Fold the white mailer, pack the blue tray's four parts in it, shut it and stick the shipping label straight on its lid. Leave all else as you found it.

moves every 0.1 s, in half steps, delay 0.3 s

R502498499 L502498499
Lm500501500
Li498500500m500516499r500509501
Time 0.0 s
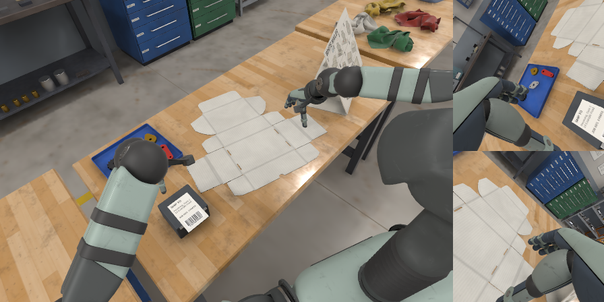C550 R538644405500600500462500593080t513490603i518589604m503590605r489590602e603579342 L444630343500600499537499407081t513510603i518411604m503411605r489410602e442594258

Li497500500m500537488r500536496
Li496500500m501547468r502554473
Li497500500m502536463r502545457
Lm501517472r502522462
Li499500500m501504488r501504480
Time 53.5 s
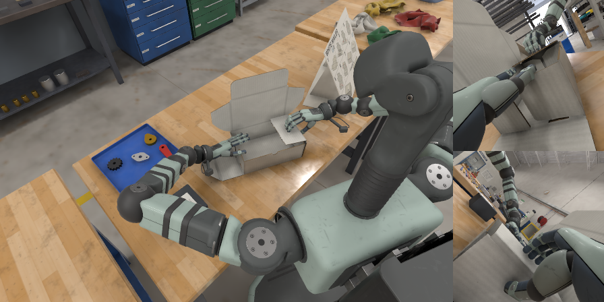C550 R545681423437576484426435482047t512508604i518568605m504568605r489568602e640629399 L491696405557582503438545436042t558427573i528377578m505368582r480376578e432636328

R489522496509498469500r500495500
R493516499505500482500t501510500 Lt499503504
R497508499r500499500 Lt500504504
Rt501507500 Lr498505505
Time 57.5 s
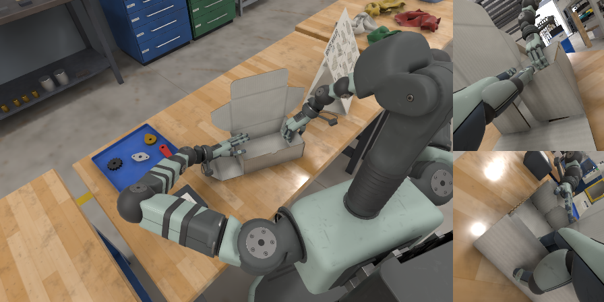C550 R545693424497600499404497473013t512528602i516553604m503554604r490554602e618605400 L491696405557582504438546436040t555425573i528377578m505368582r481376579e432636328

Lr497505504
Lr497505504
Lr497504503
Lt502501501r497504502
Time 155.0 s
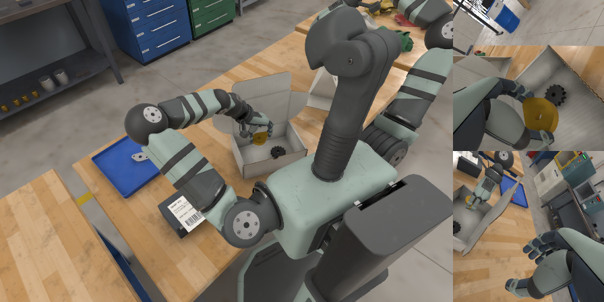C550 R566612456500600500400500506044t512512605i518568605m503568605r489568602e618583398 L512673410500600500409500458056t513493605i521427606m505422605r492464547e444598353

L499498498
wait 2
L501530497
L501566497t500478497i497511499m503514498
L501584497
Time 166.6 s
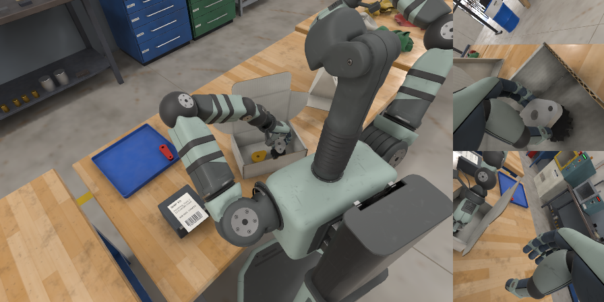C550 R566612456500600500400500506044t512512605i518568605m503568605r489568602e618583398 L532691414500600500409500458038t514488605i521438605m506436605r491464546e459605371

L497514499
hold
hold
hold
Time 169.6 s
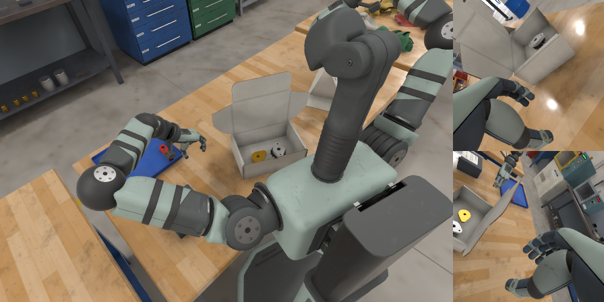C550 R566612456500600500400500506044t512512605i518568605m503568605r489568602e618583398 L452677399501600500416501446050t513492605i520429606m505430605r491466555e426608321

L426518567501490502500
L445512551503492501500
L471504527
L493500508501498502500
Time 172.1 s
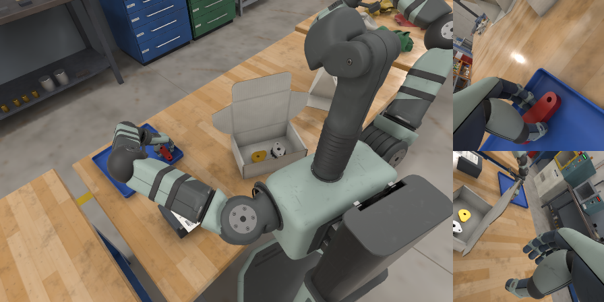C550 R566612456500600500400500506044t512512605i518568605m503568605r489568602e618583398 L421700420500600500422500437023t512481605i521445605m506444606r492466556e427623346

L501482497t505464483i497515494
L502458499t504464482i497520492m499521490r500500498
L502432499t504465483m498522490r500500498
L505414496500502500500r500500498e509466491
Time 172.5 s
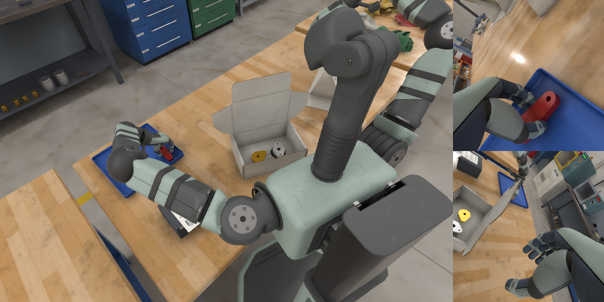C550 R566612456500600500400500506044t512512605i518568605m503568605r489568602e618583398 L421700419500600500422500437021t513477604i520445605m506443605r492466553e427622346

L514400489
L532398478500504500500t506463482i496518493r500500498
L560416458500506500500m503519491
L586440439500508500500
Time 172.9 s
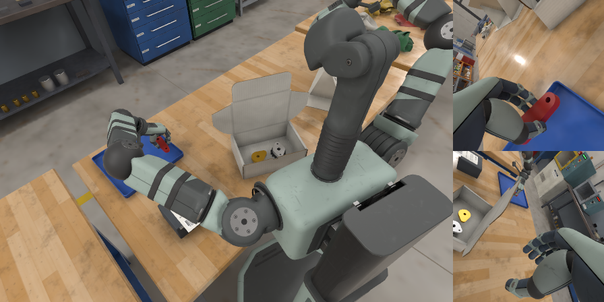C550 R566612456500600500400500506044t512512605i518568605m503568605r489568602e618583398 L422684419500600500422500438020t512478604i521446605m502445605r492466551e428616344

L602460431500510500500r500499498
L612472433500510500500e492490433
L619484447500512500500
L624494462499512498500t502462481i498520492r500499499
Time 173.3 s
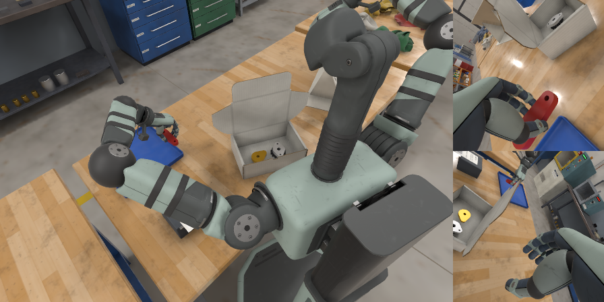C550 R566612456500600500400500506044t512512605i518568605m503568605r489568602e618583398 L437668409500600500419500442020t514479604i519445605m500447605r492466549e430605331

L630504484499510498500
L631512504500508500500t501462481r500499499
L629518518500508500500
L628522525499508498500e528488586
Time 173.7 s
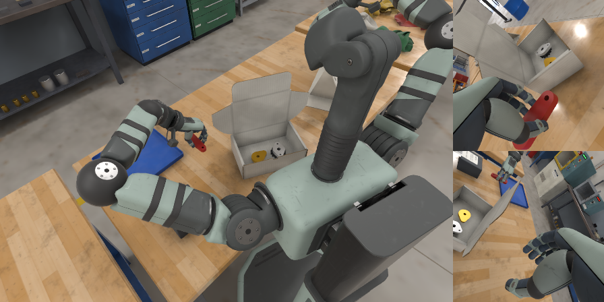C550 R566612456500600500400500506044t512512605i518568605m503568605r489568602e618583398 L463665399500600500414500448020t514479604i519445605m500447605r492465548e429603320

L628524527499508498500t501463482e537492595
L623524525502508499500
L606520522502508499500
L581514516501506497500t501463482i498519493m504519490
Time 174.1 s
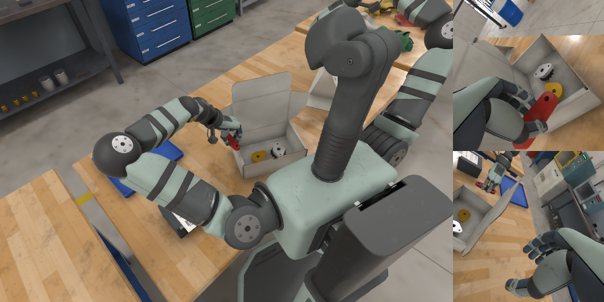C550 R566612456500600500400500506044t512512605i518568605m503568605r489568602e618583398 L492669403500600500411499454020t513479604i519446605m500447605r492464547e433599334

L544508508
L512502501
Li498516493m496518492
Lt513464483i498514494
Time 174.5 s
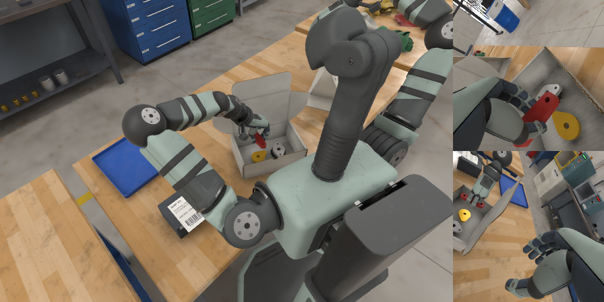C550 R567612456500600500400500506044t512512605i518568605m503568605r489568602e618583398 L513674408500600500409500458020t510479604i519447605m506445605r492464547e444597351

Lt517465484m495520491
Lt519465484m497522489
hold
L496498497
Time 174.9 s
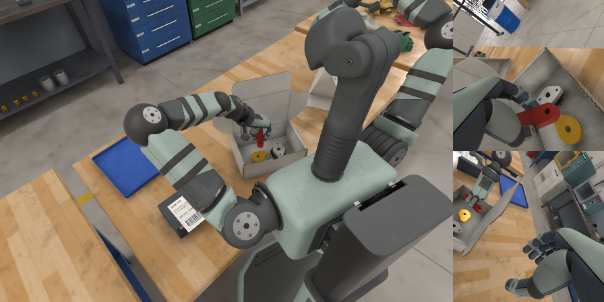C550 R566612456500600500400500506044t512512605i518568605m503568605r489568602e618583398 L513674408501600500409500458017t500477602i519450604m506444606r492464547e445598352

Lt516464482
hold
Lt516463482i497516493
hold
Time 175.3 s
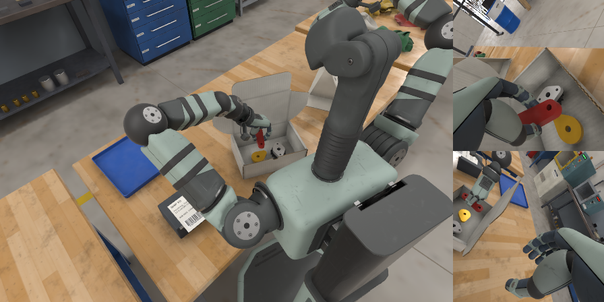C550 R566612456500600500400500506044t512512605i518568605m503568605r489568602e618583398 L513674408501600500409500458018t504477603i520449605m510444606r492464547e444598352

L501516497
L501544497
L499566498
L499576498
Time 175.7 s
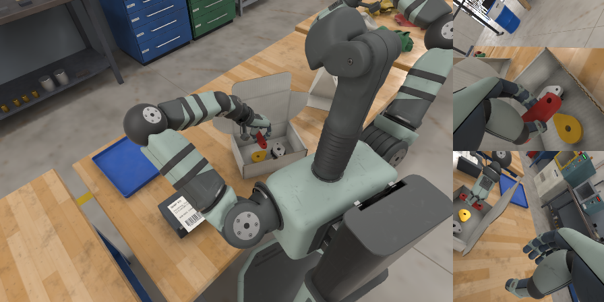C550 R566612456500600500400500506044t512512605i518568605m503568605r489568602e618583398 L513674408500600500409501458020t513479604i521447605m510445605r492464547e444598352

L499570498
L500552496e496534524
L500536496e497528517
L498526496e499520512
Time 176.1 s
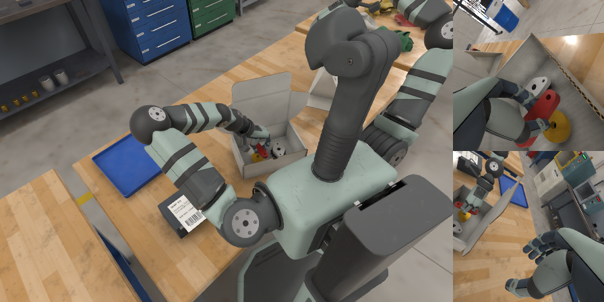C550 R566612456500600500400500506044t512512605i518568605m503568605r489568602e618583398 L513689408500600500409500458020t517479605i521446605m509447605r492464547e444604358

L499518498e500514509
Le500506504
Lt502462481m495518490
hold
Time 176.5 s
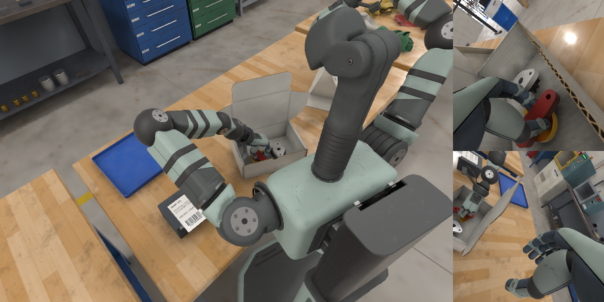C550 R566612456500600500400500506044t512512605i518568605m503568605r489568602e618583398 L513697408501600500409501458020t518479605i521446605m509447605r492464547e444609362

hold
Lt500479493i498509497m497510496
L499498498t501500500i500501500m500501500
Lt500501500i500499500m501500500
L499494498m501499500
L498482496t500499500i500499500
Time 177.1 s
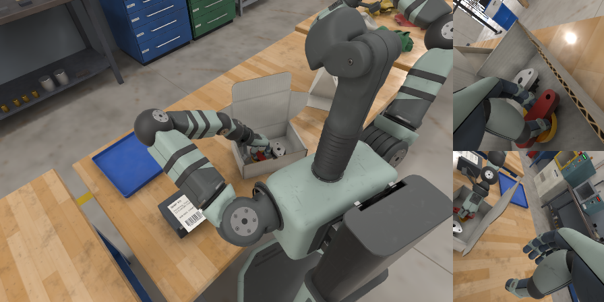C550 R566612456500600500400500506044t512512605i518568605m503568605r489568602e618583398 L513697408501600500409501458021t517480605i521446605m508447605r492464547e444610362

L498470496t500500499i500499500m500499500
L500458496t500503499i500495500m500495499
L501446497t498505499i500492500m500491499r500501504
L499428498t496504500m498492500
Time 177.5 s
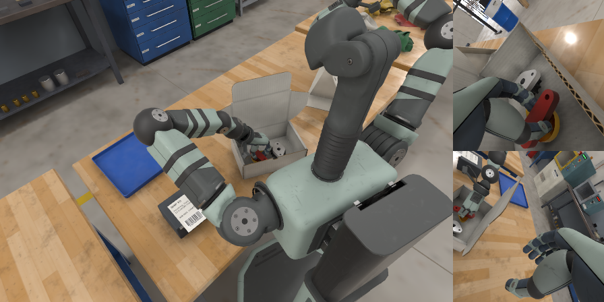C550 R566612456500600500400500506044t512512605i518568605m503568605r489568602e618583398 L513695408500600500409500458025t518482605i521444605m509445605r492464547e444609362

L499416498t496501500i499496500m497495500r500501504
L501418497r500501505e502468468
L500432496i499500500m498500500e501478475
L498460496t499499500r500501503
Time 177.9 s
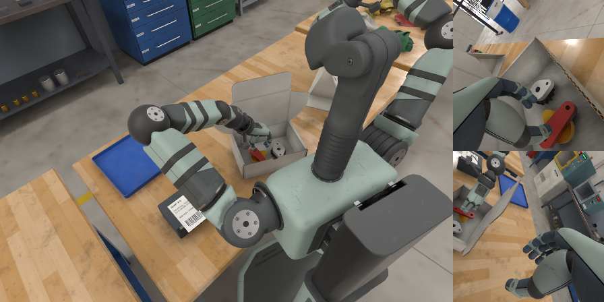C550 R566612456500600500400500506044t512512605i518568605m503568605r489568602e618583398 L513681408501600500409501458037t515486604i521437605m508437605r492465550e444602356

Lr500500502
Lr500500501
hold
hold
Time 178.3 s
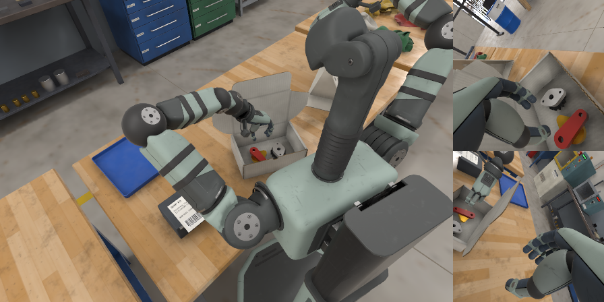C550 R566612456500600500400500506044t512512605i518568605m503568605r489568602e618583398 L513669408500600500409500458036t513485604i520437605m506437605r492466555e445596350

Lt500502501i500496501m499498501r500500501
Lt500510502i499488502m499492502r500501511
Lt500519500i498481500m499483501r499494532
Lt500522499i498482499m498478500r498463545
Li498486497m498482498r497448536
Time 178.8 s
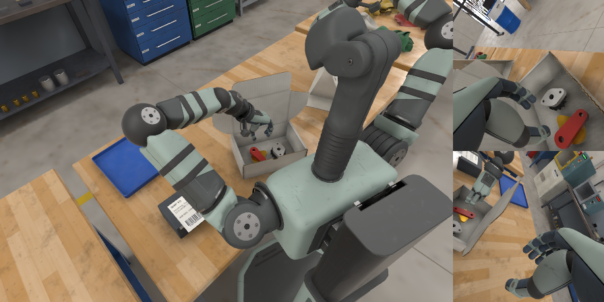C550 R566612456500600500400500506044t512512605i518568605m503568605r489568602e618583398 L513669408500600500409500458039t513486604i520434606m505436605r492466556e445596350

L499498498t500509498i499492498r499455515
Lr500473500
Lm500498500r500488498
hold
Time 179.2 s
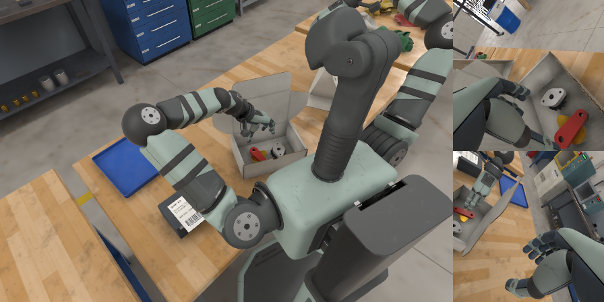C550 R566612456500600500400500506044t512512605i518568605m503568605r489568602e618583398 L513669408500600500409500458081t513508604i518413605m503413606r489428604e445596350

hold
hold
R462502509504512505500t500502500i500498501m500499501r500498500 Lt500493501i500502500m500502500r500501500
R425506523507526510500t500503500i500496501m500496501r500496500 Lt500490501i500505501m500506500r500505500
R401508534508534512500t501509499i500495500m500498500 Lt500487501i500508501m500509500r500508500
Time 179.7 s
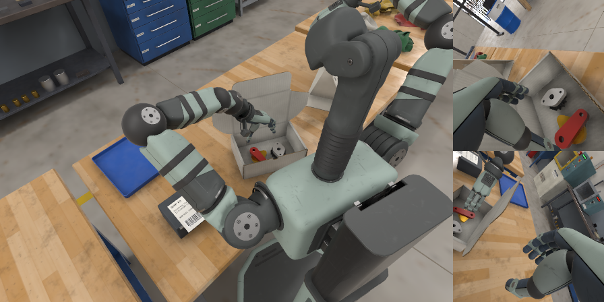C550 R566612456500600500400500506044t512512605i518568605m503568605r489568602e618583398 L513669408500600500409500458081t513510603i518411604m503410605r489410602e445596350

R388508539510538515500t500501500i500499500r500499500 Lt500488501i500509501m500510500r500510500
R381508538512540516500t500503499i500497499m500498499r500499500 Lt500488500i500510500m500511500r500511500
R384506536512540516500t500498500i499500500m500498500 Lt500488500i500511500m500511500r500511500
R400506528509534514500t500499500 Lt500495500i500511500m500511500r500511500
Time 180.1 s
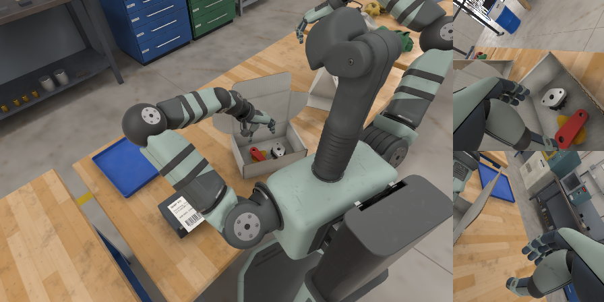C550 R552613461495600504403494522038t513515605i518565606m503565606r489565602e618587404 L513669408500600500409500458073t513501604i518416605m503415605r489415603e445596350

R424506521508526512500i500501500 Lt500495500i500511500m500511500r500511500
R459502511505514506500 Lt500495500i500502500m500501500r500505500
R487500502 Lt501482497i500506499m500502499r500503500
Lt499500500i500502500m500502500r500502500
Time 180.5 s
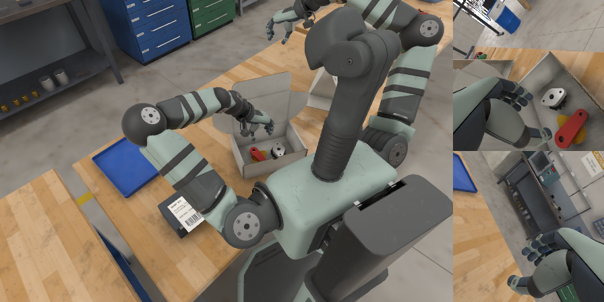C550 R528615470486598514414481547035t513516604i517564605m503564605r489564602e609588411 L513669408500600500409500458047t513488604i518429605m503429605r489428603e445596350

Lt500496500i500505500m500504500
R501498497 Lt499507501i500500501
hold
R499496498 Li500499500
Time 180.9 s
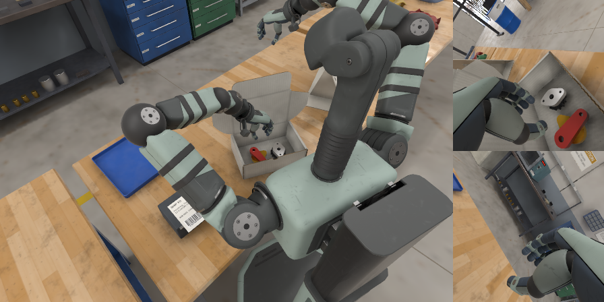C550 R522616471485597517418478552036t513515604i518564605m503564605r489564602e605588412 L513669408500600500409500458030t513478603i518436605m503433605r489435603e445596350

hold
hold
R500498496
hold
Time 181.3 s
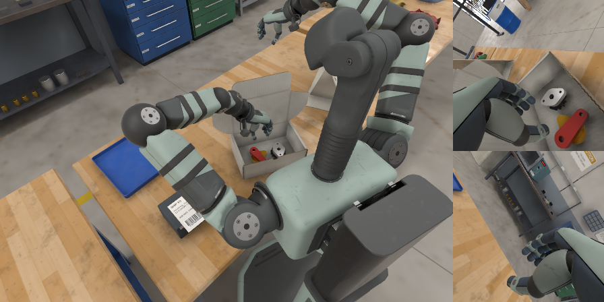C550 R522615472485597517418478552036t513515604i518564605m503564605r489564602e605588412 L513669408500600500409500458035t512484604i518436606m503436605r489436603e445596350

hold
B497501499
B488502495
B476504489
R504492489503502501500 B464506483
R505492487 B454508478
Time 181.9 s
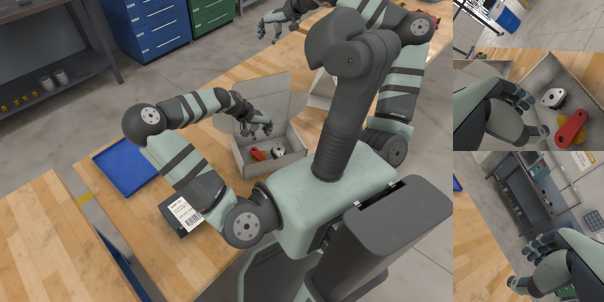C550 R522615471485597517418478552036t513515604i518564605m503564605r489564602e605588411 L513669408501600500409500458035t512484604i518436605m503436605r489436603e445596350

B447510475
B442511473
B439512472
B440512472
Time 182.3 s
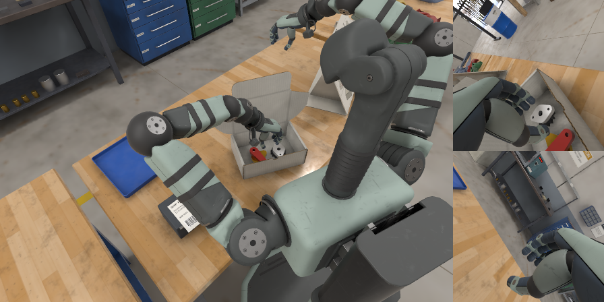C550 R534615458485597518421478557036t513515604i518564605m503564605r489564602e615587393 L522669395500600500407500463035t512484604i518436605m503436605r489436603e450596340

B443511473
B448510475
B456508479
B465506484
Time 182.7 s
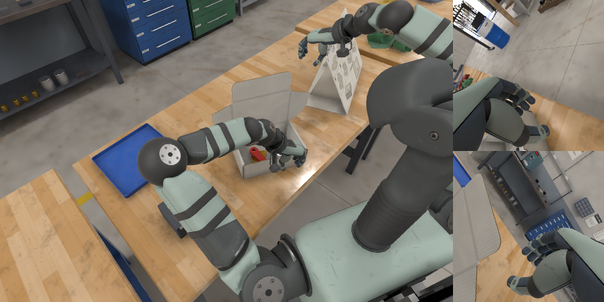C550 R552615432487597519426478563036t513515604i518564605m503564605r489564602e627588362 L535669370500600500404500471035t512484604i518436605m503436605r489436603e459596323

B476504489
B489502495
hold
hold
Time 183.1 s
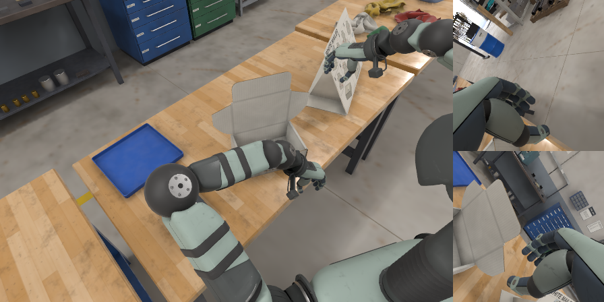C550 R565615411488597520430477568036t513515604i518564605m503564605r489564602e634588337 L543669351500600500403500477035t512484604i518436605m503436605r489436603e465596309

hold
hold
hold
hold
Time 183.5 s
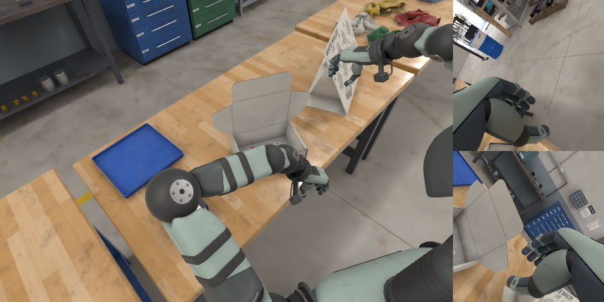C550 R566616410489597520431478569036t513515604i518564605m503564605r489564602e635588333 L544670349501600500402500478035t512484604i518436605m503436605r489436603e465596307

hold
hold
hold
R481500507504506503500 L475502521504500500500
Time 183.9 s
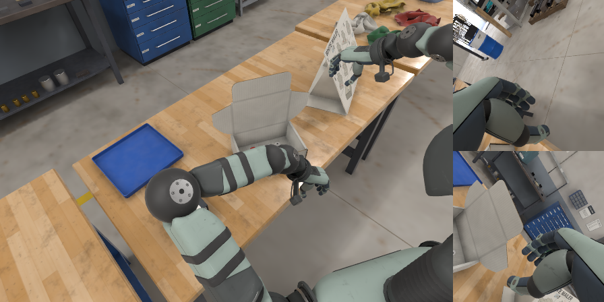C550 R566615409489597521431477569036t513515604i518564605m503564605r489564602e635588333 L544669348500600500402500478035t512484604i518436605m503436605r489436603e465596307

R460502519506514504500 L447506550512498501500
R441504531507520505500 L427510569513498500500
R430506538508524507500 L416512578516498501500
R426506540509526509500 L411512583516496501500
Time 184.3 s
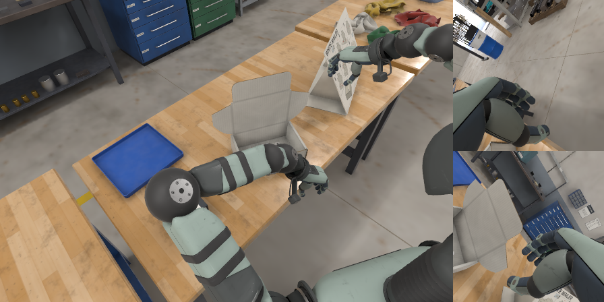C550 R565615410488597521432476570036t513515604i518564605m503564605r489564602e634588334 L542669351500600501402501478035t512484604i518436605m503436605r489436603e464596307

R428504539511528508500 L413510582516496501500
R430504538511528508500 L417510582519496502500
R428504539511526508500 L416510583519496502500e491532518
R432504539511524508500 L417510582516498501500e493536523
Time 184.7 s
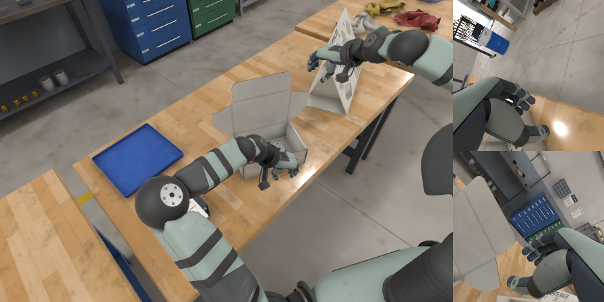C550 R550617419487595528447469579036t513515604i518564605m503564605r489564602e621587338 L524672369500599513403503476035t512484604i518436605m503436605r489436603e460600306

R438504537509524509500 L419512577514498502500
R451504528508520507500 L434510565514498502500
R464502517506514504500 L450506549512498501500
R483498506504508503500 L475500526507498501500
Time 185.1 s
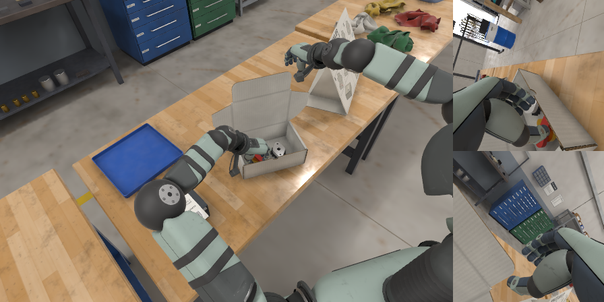C550 R534618428488592538466461585036t513515604i518564605m503564605r489564602e600589342 L505675388499597525403505475035t512484604i518436605m503436605r489436603e457607309

R498498501
hold
hold
R503500496
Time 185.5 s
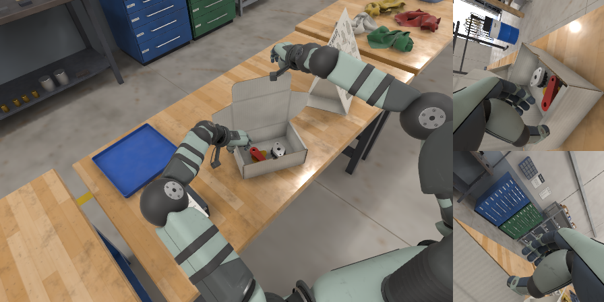C550 R525619433489590542477456587036t513515604i518564605m503564605r489564602e585593342 L493677400498594533404507474035t512484604i518436605m503436605r489436603e458611312

hold
L504498498
L505498497
hold
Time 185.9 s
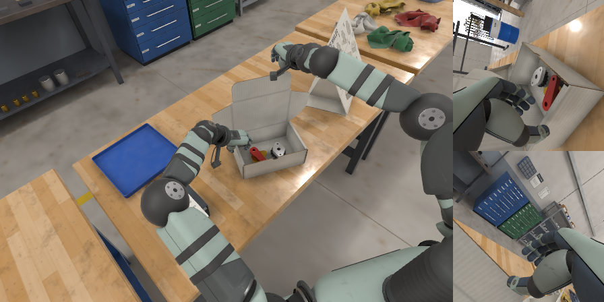C550 R525619433489590543478456587036t513515604i518564605m503564605r489564602e585594342 L494677400497594533404507474035t512484604i518436605m503436605r489436603e458611312

hold
hold
R502522499493500499500t500503500i500497500m500497500r500497500 L502518495t500496500i500504500m500503500r500504500
R500544500485500496500t500505500i500495500m500495500r500495500 L503538492t500495500i500506500m500505500r500506500
